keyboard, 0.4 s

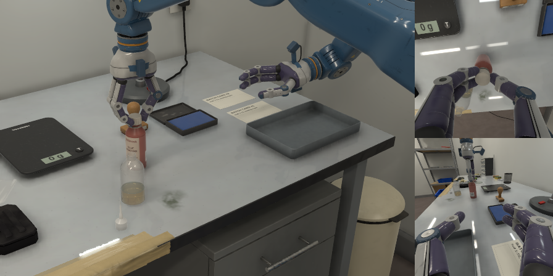R 127 554 1325, -88 14 -46, -46 0 89, 68, tips 0 -43 146, 12 42 147, -12 42 147. L -134 534 1111, 0 100 0, 87 0 49, 16, tips 0 17 145, 12 -16 146, -12 -16 146. Camera 1404, 1 46 89, 100 -2 0

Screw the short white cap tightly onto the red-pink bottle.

L> s2 e46 x15
